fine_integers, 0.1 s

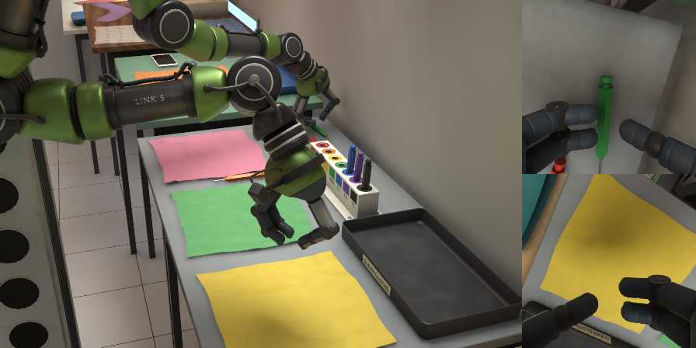R 293 -307 148, 1 0 -100, -59 81 0, 17, tips 0 -18 129, 12 17 131, -12 17 131. L 604 399 24, 15 2 -99, 98 11 15, 17, tips 0 17 129, 12 -17 130, -12 -16 130. Base. Camera 48 -990 634, 25 85 -46, 96 -28 0
29322,-30744,14770,-9714,29825,-41,1722,0,-1760,12916,1151,1663,13102,-1151,1681,13085,60363,39855,2387,20201,22706,1792,1669,0,1716,12876,1151,-1726,13023,-1152,-1601,13014,0,0,0

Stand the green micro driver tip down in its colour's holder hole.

29330,-30741,14770,-9713,29825,-40,1738,0,-1766,12910,1151,1673,13095,-1152,1691,13078,60803,39997,2399,20096,22690,1916,1590,0,1716,12976,1151,-1626,13123,-1152,-1701,13114,-2,10,1
